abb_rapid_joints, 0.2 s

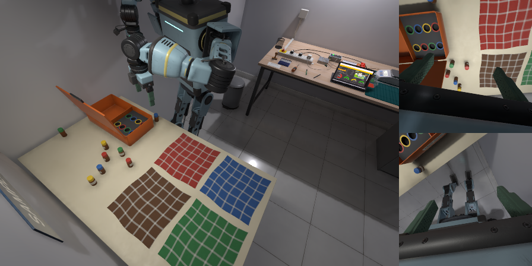R joints 168 8 -147 133 153 -38 53, 274 -121 332, 0 0 -100, 0 -100 0, 110. L joints 104 52 -83 107 -82 101 -124, 423 264 343, 0 0 -100, 0 100 0, 110. Torso joints 519. Base. Camera 659 898 831, -45 -50 -74, -78 62 6
T_ROB_R: MoveAbsJ [167.7,7.6,-146.7,132.9,152.5,-38.0,52.6], vmax, fine, tool0;
T_ROB_R: g_MoveTo 110.0;
T_ROB_L: MoveAbsJ [103.6,51.9,-82.9,106.6,-82.4,100.6,-124.3], vmax, fine, tool0;
T_ROB_L: g_MoveTo 110.0;
Set_torso [519.3];
Set_base [0.0,0.0,0.0];

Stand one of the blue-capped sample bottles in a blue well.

T_ROB_R: g_MoveTo 107.0;
